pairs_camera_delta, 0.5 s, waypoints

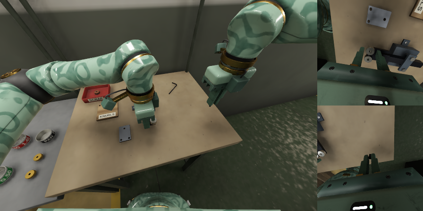R 181 -16 352, 0 65 76, 96 -21 17, 8. L -46 53 378, 0 65 76, -25 -73 63, 35. Base. Camera 390, 0 -65 -76

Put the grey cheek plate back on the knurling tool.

R: position x=+0 y=-1 z=+0 grip=-8 | L: position x=-31 y=-14 z=-27 rotation rx=+0.1 ry=+21.2 rz=+25.0 grip=+17 | base forward=+0 left=+0 turn_left=+0.0
